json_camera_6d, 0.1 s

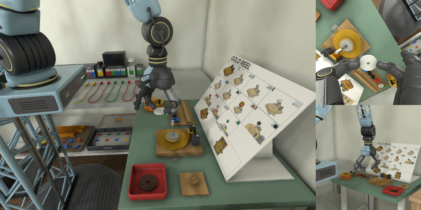R 8 21 632, 4 88 48, -76 -28 58, 41, tips 0 -34 158, 30 98 175, 0 31 160, -30 96 176. Camera 420, -4 -88 -47
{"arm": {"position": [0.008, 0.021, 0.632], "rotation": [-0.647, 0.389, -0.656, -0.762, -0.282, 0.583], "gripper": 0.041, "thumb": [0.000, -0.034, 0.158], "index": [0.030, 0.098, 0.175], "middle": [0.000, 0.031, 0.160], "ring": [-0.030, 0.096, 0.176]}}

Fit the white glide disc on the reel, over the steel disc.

{"arm": {"position": [0.031, 0.024, 0.588], "rotation": [-0.760, 0.337, -0.555, -0.648, -0.335, 0.684], "gripper": 0.026, "thumb": [0.000, -0.028, 0.156], "index": [0.030, 0.095, 0.176], "middle": [0.000, 0.021, 0.157], "ring": [-0.030, 0.095, 0.176]}}
